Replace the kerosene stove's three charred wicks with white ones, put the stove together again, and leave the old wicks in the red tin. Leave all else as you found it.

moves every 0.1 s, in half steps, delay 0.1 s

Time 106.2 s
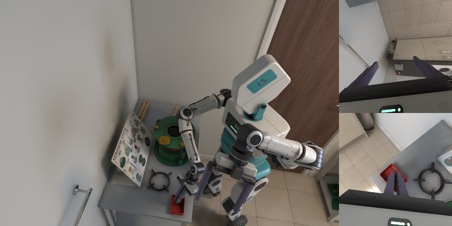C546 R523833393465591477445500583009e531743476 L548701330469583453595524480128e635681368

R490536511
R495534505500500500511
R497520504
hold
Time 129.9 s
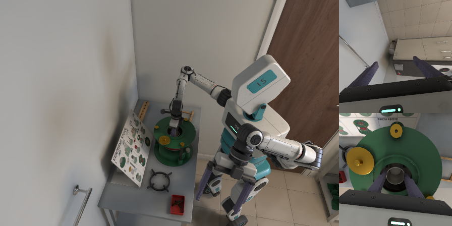C546 R521810495500600500529500596062e538738568 L548701330469583453595524480128e635681368

hold
hold
R500498500500500500510
R500500500500500500508
R500500500
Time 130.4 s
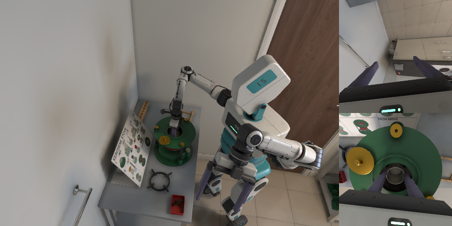C546 R521810495500600500529500596063e538738568 L548701330469583453595524480128e635681368

hold
hold
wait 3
R500486500
R500468500
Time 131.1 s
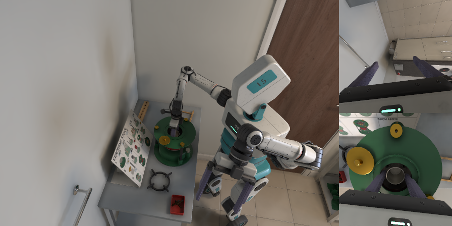C546 R521810495500600500529500596070e538738568 L548701330469583453595524480128e635681368

R498442500
R498424498
R488428484
R476448468502500500462
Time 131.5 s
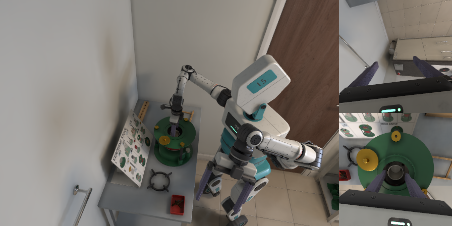C546 R520798495500600500529500596070e538735568 L548701330469583453595524480128e635681368

R458472445e462470442
R444490429e456474427
R444500427e461482425
R453504436e469490435
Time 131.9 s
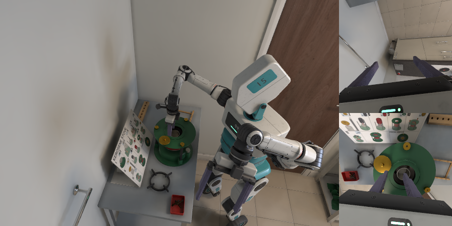C546 R512791484500600501529499596045e531729556 L548701330469583453595524480128e635681368

R468506459
R483510481
R493508493
R498504498
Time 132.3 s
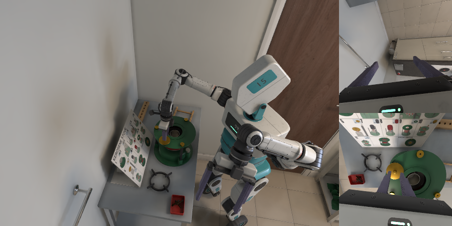C546 R505792475500600501529499596032e526728546 L548701330469583453595524480128e635681368

hold
hold
hold
R496502501
R494504501
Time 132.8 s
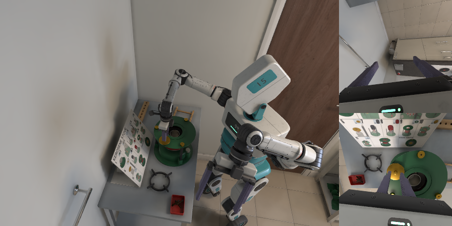C546 R505793475500600501529500596032e526728546 L548701330469583453595524480128e635681368

R496512501
R498520500
R500522500
R500520500
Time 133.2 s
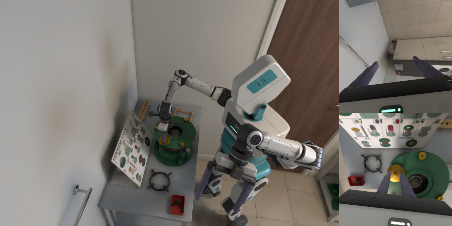C546 R504796475500600501529499596032e526729546 L548701330469583453595524480128e635681368

R500512500
hold
hold
R500500502500500500468
hold
